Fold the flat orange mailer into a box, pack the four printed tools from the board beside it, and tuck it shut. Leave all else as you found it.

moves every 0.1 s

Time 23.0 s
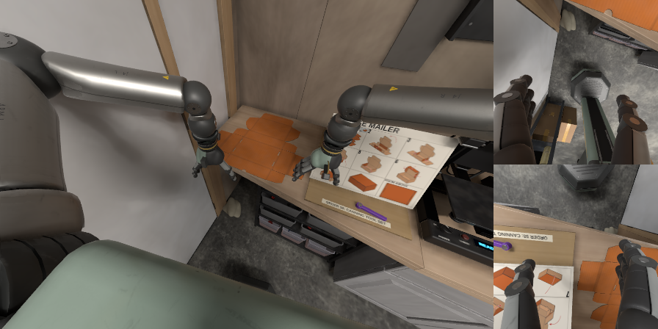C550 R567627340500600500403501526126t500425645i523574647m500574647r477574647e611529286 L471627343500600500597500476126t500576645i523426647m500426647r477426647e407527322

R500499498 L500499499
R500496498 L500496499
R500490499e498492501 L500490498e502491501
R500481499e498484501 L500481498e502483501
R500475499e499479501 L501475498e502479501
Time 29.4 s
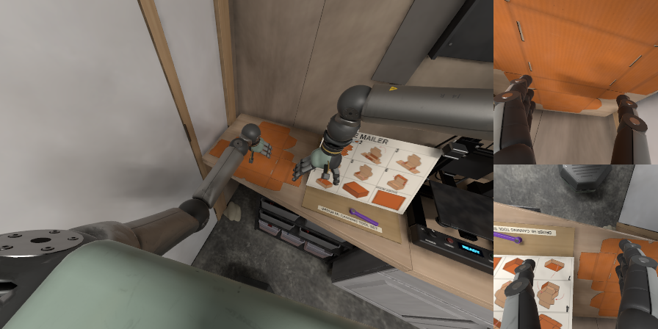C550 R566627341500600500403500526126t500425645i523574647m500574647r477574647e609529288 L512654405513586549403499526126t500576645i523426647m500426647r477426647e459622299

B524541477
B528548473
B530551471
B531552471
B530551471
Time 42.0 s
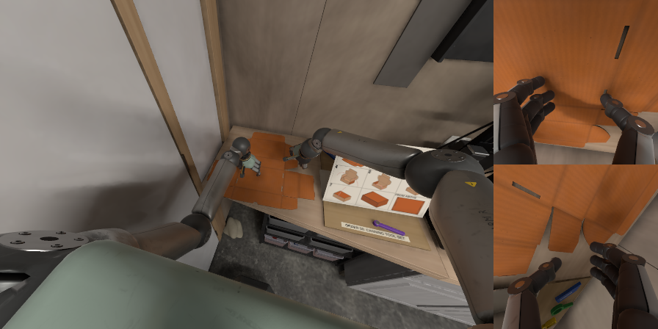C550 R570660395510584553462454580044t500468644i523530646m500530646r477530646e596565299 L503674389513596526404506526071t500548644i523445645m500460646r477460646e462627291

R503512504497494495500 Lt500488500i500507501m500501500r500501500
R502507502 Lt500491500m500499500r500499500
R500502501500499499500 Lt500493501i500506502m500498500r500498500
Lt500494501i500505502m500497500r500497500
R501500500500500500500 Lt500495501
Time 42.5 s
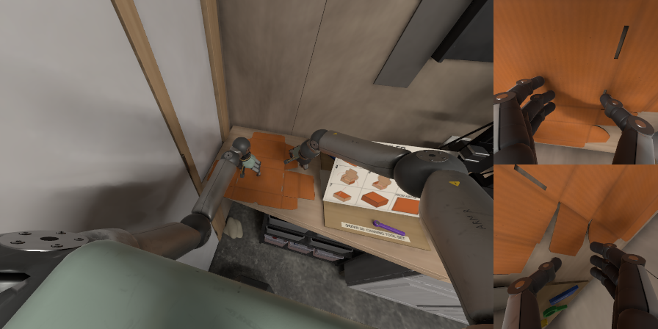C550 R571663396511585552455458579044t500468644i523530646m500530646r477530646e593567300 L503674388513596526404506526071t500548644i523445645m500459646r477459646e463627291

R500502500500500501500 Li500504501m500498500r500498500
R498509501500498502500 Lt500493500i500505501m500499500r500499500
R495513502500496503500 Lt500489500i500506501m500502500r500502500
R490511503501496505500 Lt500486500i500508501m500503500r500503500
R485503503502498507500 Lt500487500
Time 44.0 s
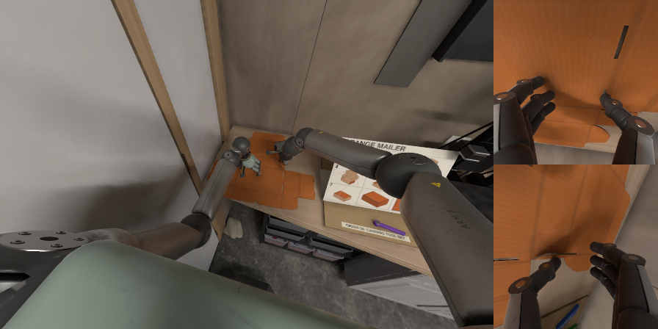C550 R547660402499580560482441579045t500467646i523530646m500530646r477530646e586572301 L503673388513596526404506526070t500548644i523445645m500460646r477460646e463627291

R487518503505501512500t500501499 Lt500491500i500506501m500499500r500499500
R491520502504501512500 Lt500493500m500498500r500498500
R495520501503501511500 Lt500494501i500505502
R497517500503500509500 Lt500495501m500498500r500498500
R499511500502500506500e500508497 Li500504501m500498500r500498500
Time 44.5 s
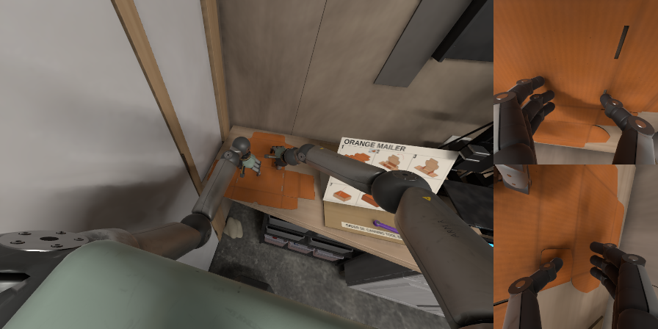C550 R542669403485574565496433575041t500472643i523530646m500530646r477530646e588582297 L503673389513596526404506527072t500548644i523445645m500459646r477459646e463627291

R500504498500501502500t500499501i500498500m500498500r500498500 Li500504501
R502486494500505498500t500498502i500499500 Lt500490500i500505501m500501500r500501500
R505471484499510496500t500504500i500496499m500496499r500496499 Lt500486500i500507501m500503500r500503500
R506463471499514495500t500511498i500494499m500494499r500494499 Lt500484500i500509502m500505500r500505500
R504470466499513496500t500497501i500499500m500499500r500499500e520486495 Lt500487500i500509502m500503500r500503500
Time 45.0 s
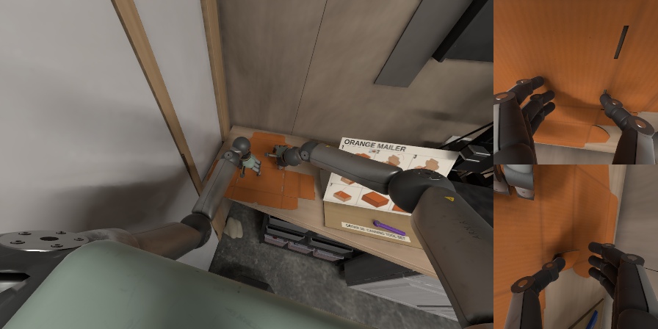C550 R544659395495575566505434575033t500476643i523527646m500527646r477527646e596577295 L503673388513596526404506526070t500548644i523444645m500460646r477460646e463627291

R502484479500507497500i500501501 Lt500490501i500508502m500500501r500500501
R501495494 Lt500492500i500507501m500498500r500498500
Lt500494501i500506501m500497500r500497500
Lt500495501
Lt500495501i500504502m500498500r500498500
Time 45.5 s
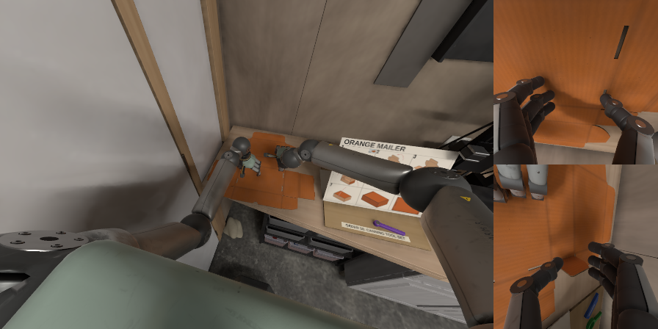C550 R545655390501575567508434574039t500471645i523528647m500527646r477527646e599575295 L503673388513596526404506526072t500548644i523445645m500459647r477459647e463627291

Lt500494501
R499500501 Lt500491501i500506502m500501500r500501500
R499500501 Lt500487500i500507501m500503500r500503500
Lt500485500i500509501m500504500r500504500
Lt500486500i500508501
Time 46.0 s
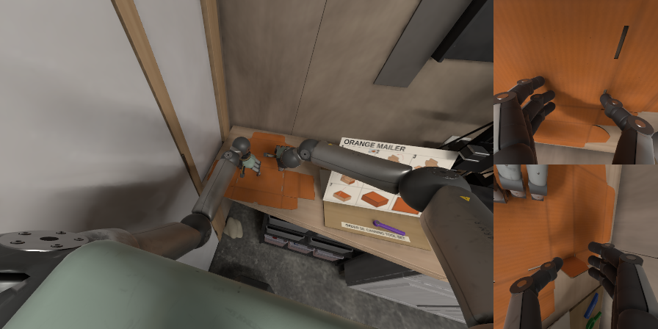C550 R544655390501575567508434574039t500471645i523528647m500527646r477527646e598575295 L503673389513596526404506526071t500548644i523445646m500459647r477459647e463627291

Lt500488500m500501500r500501500
R500500499 Lt500492500i500506501m500498500r500498500
R497500484503501499500 Lt500494501m500497500r500497500
R493500462508503496500e516505490 Lt500495501i500505502m500496500r500496500
R485502454508502496500e512505492
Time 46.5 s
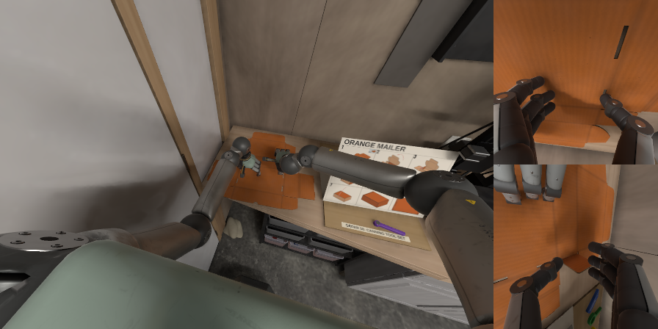C550 R543655382505571570507429570039t500471645i523528647m500527646r477527646e602576293 L503673388513596526404506526072t500548644i523445645m500459647r477459647e463627291

R477503460505499498500
R472504467502498499500 Lt500491500i500506501m500501500r500501500
R470506467501497500500 Lt500486500i500508501m500504500r500504500
R471505468501497500500e491510501 Lt500481499i500510501m500506500r500506500
R472505467501498499500e489510503 Lt500483499
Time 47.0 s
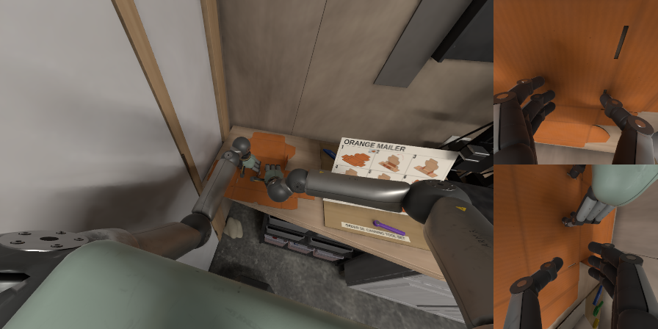C550 R530657364503567574504426567039t500471645i523528647m500527646r477527646e601581292 L503674389513596526404506526071t500548644i523445646m500460647r477460647e463627291

R472504468502498499500 Lt500486500i500509502m500501500r500501500
R471505467502497500500 Lt500490501i500508502m500498500r500498500
R466507472503493500500 Lt500492501i500507502m500496500r500496500
R459508480505489501500e470479523 Lt500494501i500506501m500496500r500496500
R456509485506486501500e459467528 Lt500495500
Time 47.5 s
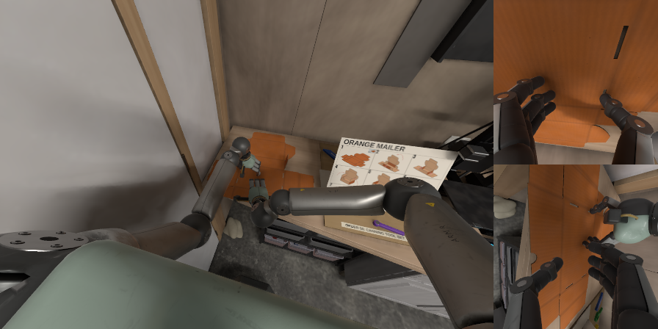C550 R510660347495562579496421562039t500471645i523528647m500527646r477527646e590582297 L503673389513596526404506526071t500548644i523445646m500460647r477460647e462627291

R456510487506485500500e453468525 Lr500498500
R460514489504489500500e455485516 Lt500491500i500506501m500501500r500501500
R465520493 Lt500490501
R478516497 Lm500501500r500501500
R492507498 Lt500492501m500499500
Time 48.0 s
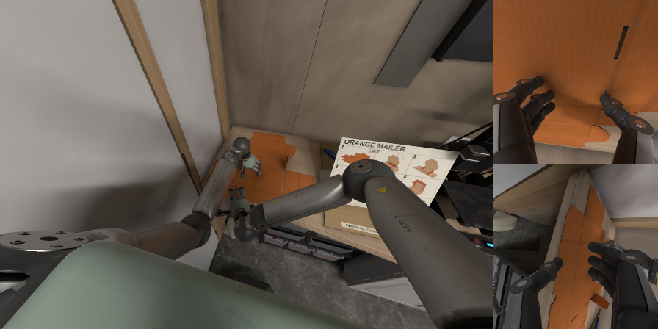C550 R491667342482557580488418555039t500471645i523528647m500527646r477527646e570578303 L503673389513596526404506526071t500548644i523445645m500459647r477459647e463627291

Lt500493501i500505502r500499500
hold
R501500501
Lt500492500i500506501
Lt500489500i500507501m500502500r500501500
R501501501 Li500508501r500502500
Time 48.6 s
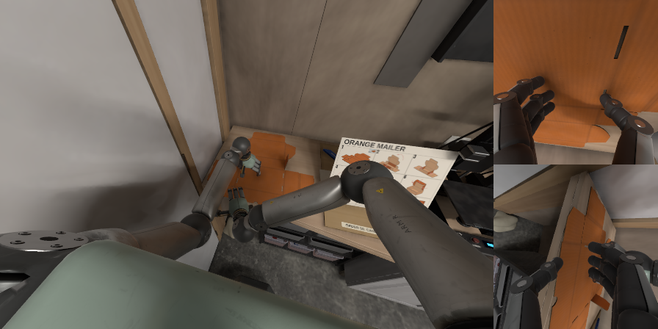C550 R490668342482557580488418555039t500471645i523528647m500527646r477527646e570578303 L503673389513596526404506526072t500548644i523445646m500458647r477459647e463627291

hold
R501500501 Lt500491500i500507501m500500499r500501500
Lt500493501i500506502m500499500r500499500
Lt500494501i500505501m500498500r500498500
R501504501 Lt500495501m500497501r500497500
R503515503 Lm500498500
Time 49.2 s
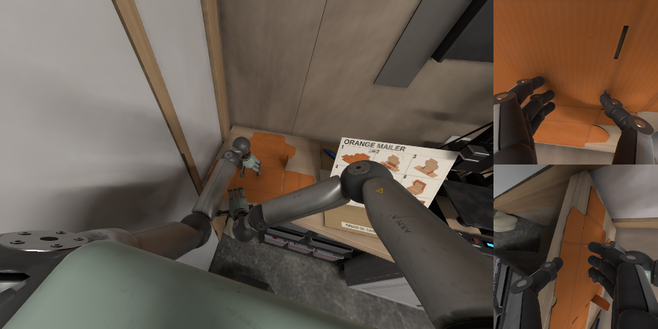C550 R490669342482557580488418555039t500471645i523528647m500527646r477527646e569578303 L503673389513596526404506526072t500548644i523445645m500458647r477459647e463627291

R504522507 Lt500493500i500505501m500499500r500499500
R504516515 Lt500489500i500507502m500502500r500502500
R505506519e497497501 Lt500484500i500509502m500505500r500505500
R504500514e500494502 Lt500485500
R502497507 Lt500487500i500509502m500502500r500502500
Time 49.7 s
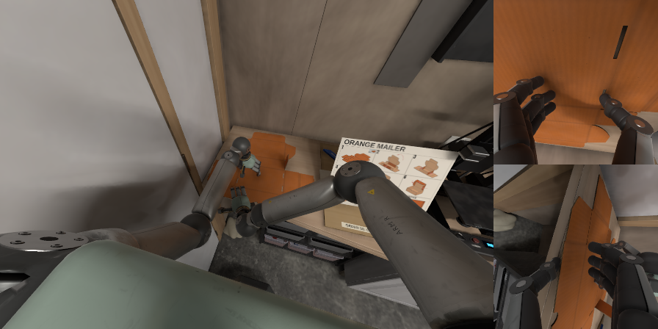C550 R492675348482557580487418556041t500469645i523528647m500527646r477527646e566578303 L503674389513596526404506526068t500547644i523444646m500461647r477461647e463627291

R503493506t500502500 Lt500491500i500508501m500499500r500499500
R503490505 Lt500493500i500507501m500497500r500497500
R503488505t500506499 Lt500495501i500506501
R503488505t500508499 Lt500495501m500497500r500497500
R503487506 Lt500496501i500505501
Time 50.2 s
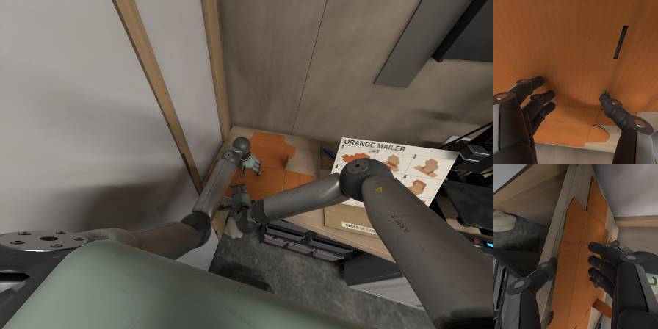C550 R492671349482558580488418556045t500464646i523528647m500527646r477527646e569577303 L503673389513596526404506526071t500548644i523445645m500459647r477459647e463627291

R508486506499501499500t500511498
R522483508493503498500t500512498e531499495 Lt500492501i500506502m500501500r500501500
R537479510488505497500t500514497e545504489 Lt500489500i500507502m500502500r500502500
R543478511487506497500e544505487 Lt500489500
R545480515488506498500t500511497e535500489 Lt500490500
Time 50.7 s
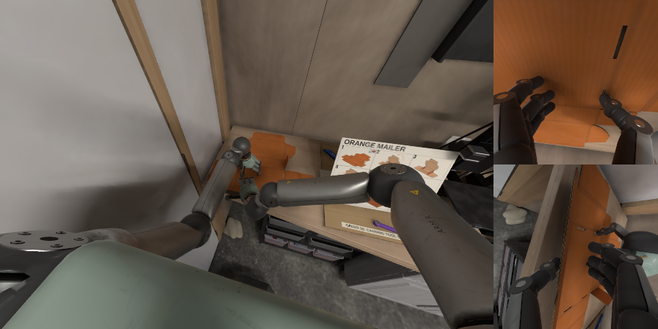C550 R504663352488570571489428569040t500470645i523528647m500527646r477527646e586578300 L503674389513596526404506526070t500547644i523444646m500459647r477459647e463627291

R545484519489506498500e527494492 Lt500492500
R545488522488505498500e521490494 Lt500494501i500507501m500499500r500499500
R543494524488505498500t500507499e515488497 Lt500496501i500506501m500498500r500498500
R538500525489505498500t500505499e507490500
R526506527491503499500t500503500e497495503
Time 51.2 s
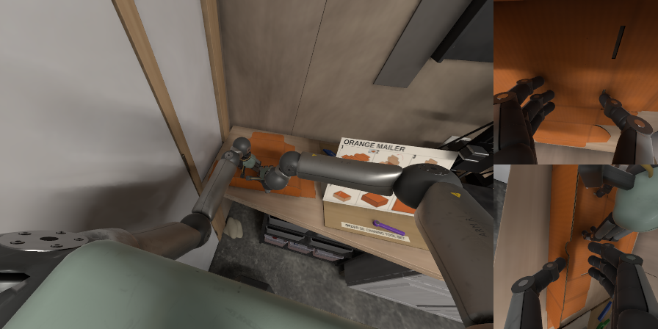C550 R526659362496584555495445584034t500476643i523528647m500527646r477527646e595574297 L503674389513596526404506526071t500547644i523444646m500458647r477458647e463627291

R512509526493501499500t500501500
R506511522495500499500t500500501 Lt500492500i500506501m500501500r500501500
R504511517497500499500t500499501 Lt500490500i500507501m500502500r500502500
R503508510t500499501
R502502503t500498501 Lt500492500m500501500r500501500
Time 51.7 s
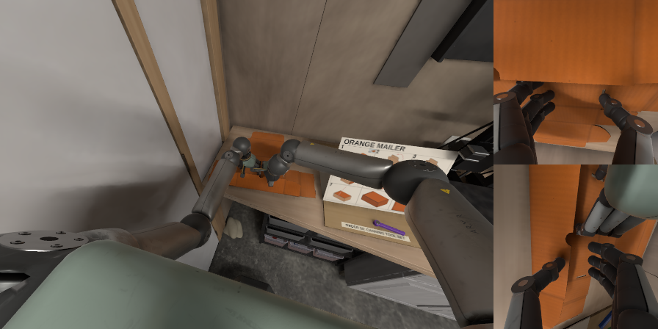C550 R529663371497588547495453588036t500474644i523528647m500527646r477527646e590574300 L503673389513596526404506526070t500547644i523444646m500459647r477459647e463627291

R501491494503500500500t500498501 Lt500493500i500507501m500499500r500499500
R501482485504500501500t500496501i500502500m500502500r500502500 Lt500495501i500506502
R505481478501502503500t500492500i500505500m500506500r500506500e520492493 Lt500496501m500498500r500498500
R509484476498503505500t500492500i500505500e523492491 Lt500497501i500505501
R511486476497503506500t500493500 Li500505501
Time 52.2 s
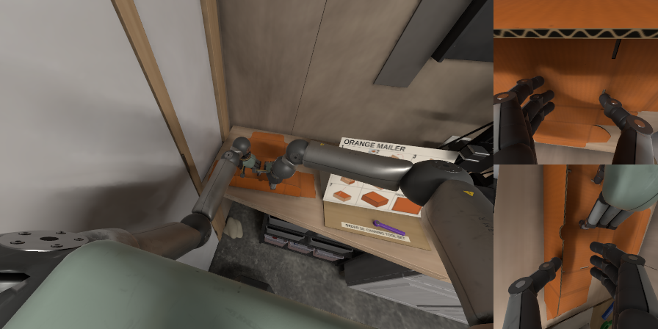C550 R531656362495588548499452588047t500467645i523531647m500531646r477531646e599571296 L503673389513596526404506526071t500547644i523444646m500458647r477458647e463627291

R513488476497504505500i500501500m500501500r500501500 Lt500493500i500506501m500501500r500501500
R516492477498505503500t500495500i500504500m500504500r500504500 Lt500491500i500507501
R519496478499506501500t500497500i500505500m500505500r500505500 Lm500502500r500502500
R520497479500507500500 Lr500501500
R521499478500507500500 Lt500493501m500500499
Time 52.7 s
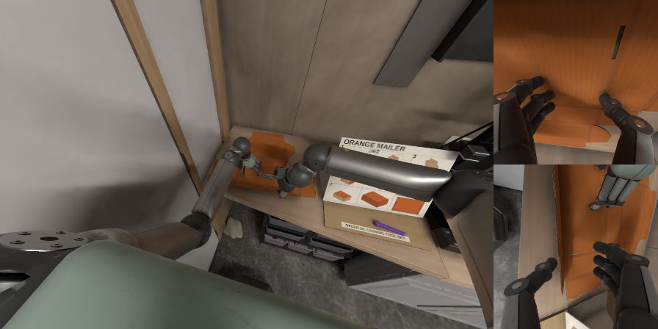C550 R539652351494589546510454589057t500462645i523536647m500536646r477536646e610570289 L503673389513596526404506526070t500547644i523444645m500459647r477459647e462627291

R522504476499505500500t500499500i500502500m500502500r500502500e519500485 Lt500494501i500506502m500499500r500499500
R523509475498502500500e521500482 Lt500495501i500505501m500498500
R523510475498502501500t500499500e523501479 Lt500496500r500498500
R522510475
R523511474499502501500 Lt500494500i500505501r500499500
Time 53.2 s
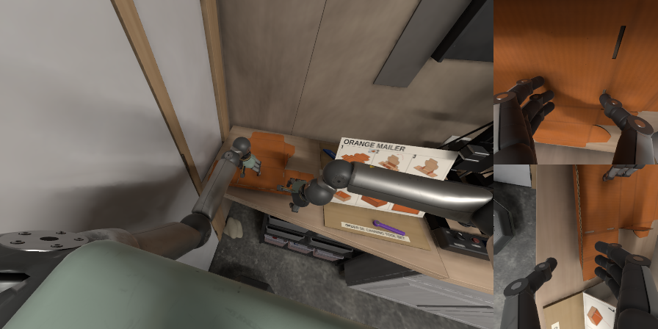C550 R553655336497589545517456588060t500461645i523538647m500538646r477538646e622571279 L503674389513596526404506526072t500547644i523445645m500458647r477458647e462627291

R520510478498502501500
R511505488 Lt500493501i500506502m500501500r500501500
R502501497
hold
hold
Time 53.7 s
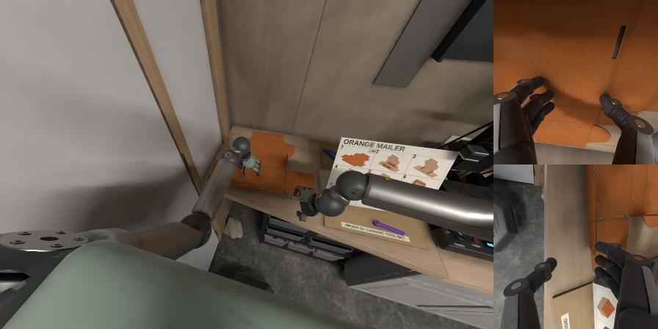C550 R558658329497590544519458589060t500461645i523538647m500538646r477538646e627572272 L503674389513596526404506526071t500547644i523445646m500458647r477458647e462627291

Li500506501
hold
hold
hold
R502510497500498500500
R505522495500497500500 Lt500492500
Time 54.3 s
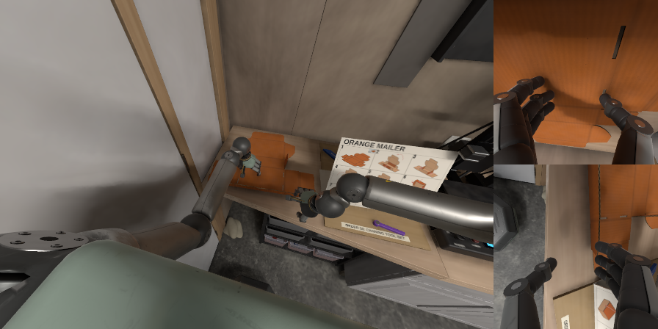C550 R559661328496590543517458589060t500461645i523538647m500538646r477538646e628573271 L503673389513596526404506526071t500547644i523445646m500458647r477458647e463627291

R508530500e504512489
R509531509e500511495
R509515521e497504502
R507498529e496496508 Lt500493501
R503491534 Lt500494501
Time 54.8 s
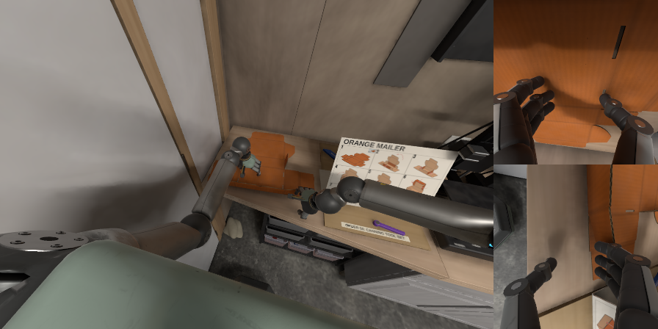C550 R563669338495590543516458589060t500461645i523537647m500538646r477538646e628576270 L503674389513596526404506526071t500547644i523445646m500458647r477458647e462627291

R498494534
R490495532i500502500 Li500505501
R484497528 Lt500493500
R478498522 Lt500492500i500506501
R476498516t500502500i500500501m500498500r500498500e479501520
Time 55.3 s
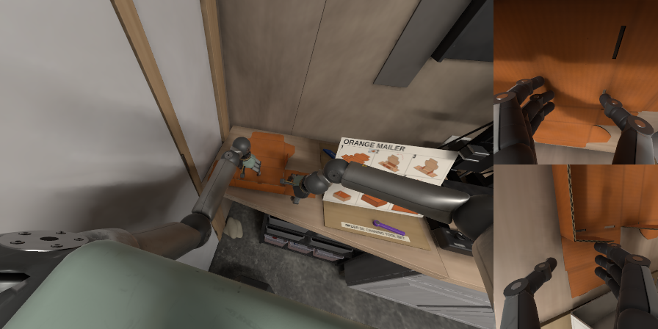C550 R556667352495590543516458589060t500461645i523537646m500538646r477538646e619577280 L503674389513596526404506526071t500547644i523445645m500458647r477458647e462627291

R476498508t500503499i500499500m500499500r500499500e483500516
R478498503t500509499i500495500m500496500r500496500 Lt500493501
R482499500t500519496i500490498m500490499r500490499 Lt500494501i500506502
R487500499t500522495i500488498m500488499r500488499 Lm500499500
R492500498t500526491i500484497m500484497r500484497 Lt500495501r500499500
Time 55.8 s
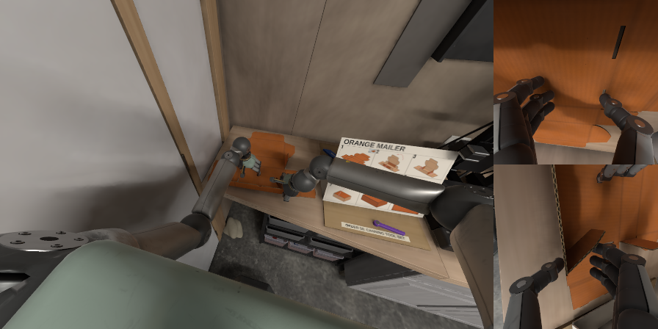C550 R547667353496590543516458589034t500476642i523528645m500528645r477528645e612578286 L503673389513596526404506526071t500547644i523445646m500458647r477458647e462627291

R494499499t500517494i500488498m500490498r500490498 Li500505501
R494499500t500513497i500489499m500491499r500491499 Lt500493500i500506501m500501500r500500499
R494499500t500503501m500496500r500496500 Lt500491500i500507501r500502500
R495499500t500498503i500497500m500499501r500499501 Lt500489500m500502500
R495499501t500497503i500497500m500500501r500500501 Lt500490500
